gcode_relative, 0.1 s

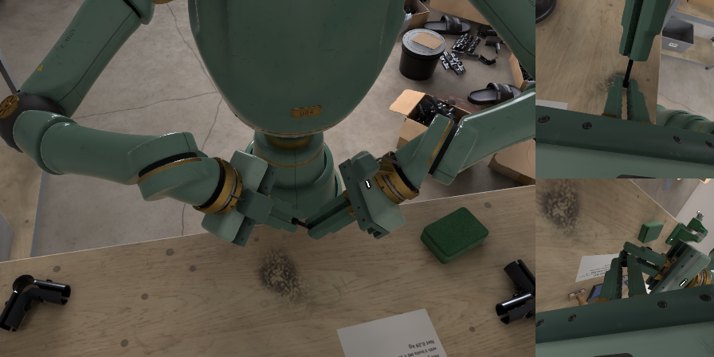R 453 -95 166, -1 70 -71, -65 54 54, 9. L 453 -54 136, 1 -75 -66, -100 -1 -1, 8. Camera 832 -185 759, -61 10 -79, 16 99 -1

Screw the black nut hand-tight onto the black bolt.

T1 G91 G1 X-0.3 Y0.1 Z0.4 A-0.2 B4.2 C-4.4 S0.1
T2 G91 G1 X0.0 Y0.0 Z0.0 A0.0 B0.0 C0.0 S0.5
